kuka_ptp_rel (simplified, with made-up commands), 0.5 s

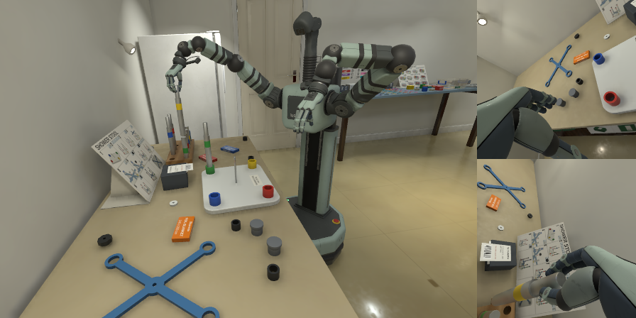R joints 142 23 24 36 55 -61 -74, 602 -382 405, -1 0 -100, 99 16 -1, 14, tips 13 25 104, 20 51 105, 6 52 105, -9 36 47. L joints 154 47 57 115 71 -11 -25, 473 235 294, 0 0 -100, -100 0 0, 81, tips 13 10 103, 18 -89 104, 3 -89 105, -11 -90 102. Torso joints 594. Base. Camera 1181 650 521, -62 -67 -40, -72 70 -5

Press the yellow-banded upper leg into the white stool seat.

R: PTP_REL {A1 10.17, A2 13.57, A3 19.87, A4 36.43, A5 4.17, A6 15.80, A7 -0.09}
R: GRIP(0.6)
L: PTP_REL {A1 -0.11, A2 0.05, A3 -0.08, A4 -0.14, A5 -0.08, A6 0.05, A7 -0.16}
